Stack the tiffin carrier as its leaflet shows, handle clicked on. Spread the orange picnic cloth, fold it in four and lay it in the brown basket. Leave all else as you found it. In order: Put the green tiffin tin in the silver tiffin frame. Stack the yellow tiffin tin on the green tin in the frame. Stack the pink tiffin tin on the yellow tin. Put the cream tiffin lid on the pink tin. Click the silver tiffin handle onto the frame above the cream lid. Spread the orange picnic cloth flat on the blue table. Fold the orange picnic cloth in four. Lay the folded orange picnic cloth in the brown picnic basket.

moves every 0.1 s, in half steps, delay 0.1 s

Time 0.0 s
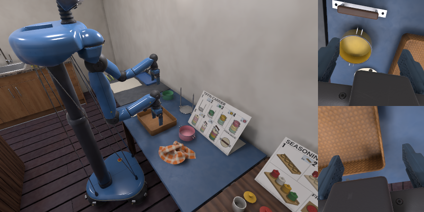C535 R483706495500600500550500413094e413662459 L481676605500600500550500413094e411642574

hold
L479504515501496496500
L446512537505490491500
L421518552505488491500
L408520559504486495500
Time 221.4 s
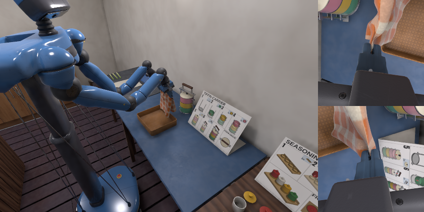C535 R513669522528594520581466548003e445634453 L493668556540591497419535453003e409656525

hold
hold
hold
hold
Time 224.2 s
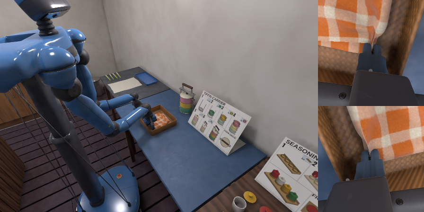C535 R473728499513598512585482549003e418660428 L453729532526596489415518451003e366666502

R500500500500500500520 L500500500500500500519
R500500500
hold
hold
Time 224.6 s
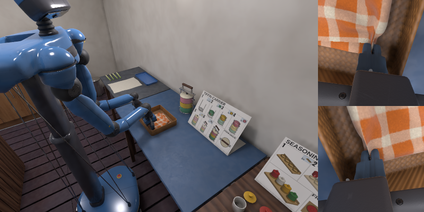C535 R473729499513598512585482549016e418660428 L453729532526596489415518451003e366666502

hold
hold
R498486499 L500486500
R498464499 L500464500
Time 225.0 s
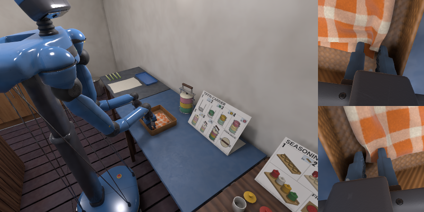C535 R473729499513598512585483549023e418660428 L453729533526596489415518451022e366667502

R500440500 L500438500
R500418500 L500418500
R500406500 L500408500
R500404500 L498404499
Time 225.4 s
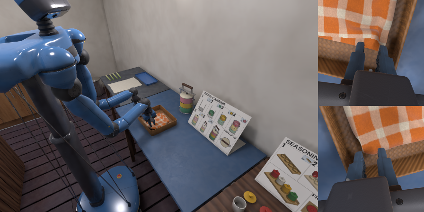C535 R472716499513598512585482549023e418660427 L453716533526596490415518451022e366666502

R487410496 L487408496
R463420490 L465420490
R444434484 L446434485
R437450482 L437450482
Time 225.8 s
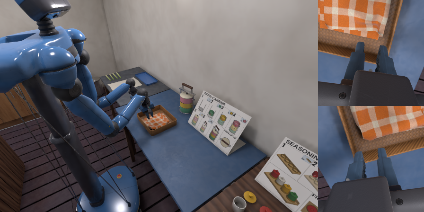C535 R469696498513598512585482549023e417660427 L449696532526596490415518451022e367667502

R442466484 L443466482498500501500
R458478488 L458480486
R475490493 L477490493
L492496500
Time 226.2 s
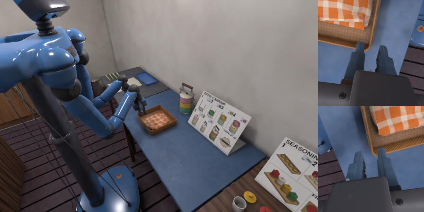C535 R457687495514598512585482549023e412662424 L437688528526596489415518451022e360666498

L500500500500500500500
hold
hold
hold
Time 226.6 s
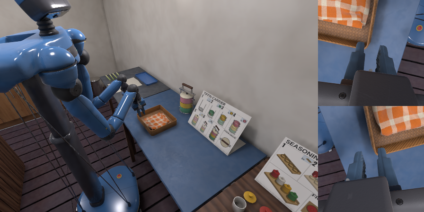C535 R456687495513598512585483549023e412662424 L436687528526596489415518451022e359666497

hold
hold
hold
hold
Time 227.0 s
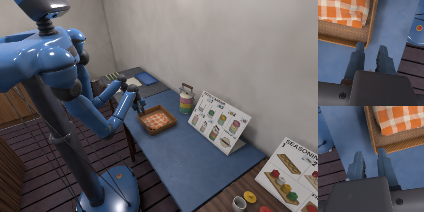C535 R455687494513598512585483549023e412662424 L436687528526596489415518451022e359666497

hold
hold
hold
hold
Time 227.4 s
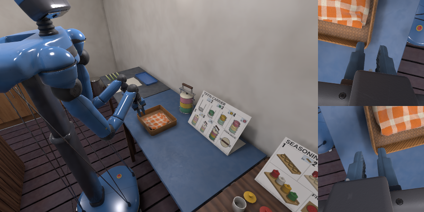C535 R456687494513598512585483549023e412662424 L436687528526596489415518451022e359666497

hold
hold
hold
hold
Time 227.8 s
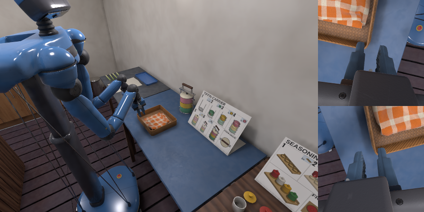C535 R456687494513598512585483549023e412662424 L436687528526596489415518451022e359666497

done
